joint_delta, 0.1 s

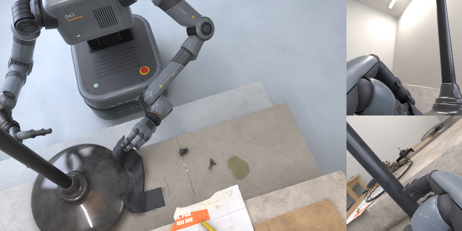R joints -8 30 19 129 77 -48 49, 542 -270 221, 35 92 -18, 94 -34 9, 96, tips 17 -13 122, 29 106 124, 6 107 125, -18 107 121. L joints 22 42 -53 108 73 23 3, 570 -23 89, 40 -88 -26, -61 -4 -79, 0, tips 16 -38 124, 24 -49 124, 6 -47 124, -14 -43 56. Torso joints 151. Camera 1102 163 1302, -44 1 -90, 27 95 -12

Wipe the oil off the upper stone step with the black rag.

R500500499499500500498500 L499514578555680402364500t505467484i499518492m500514491r500500500 T501
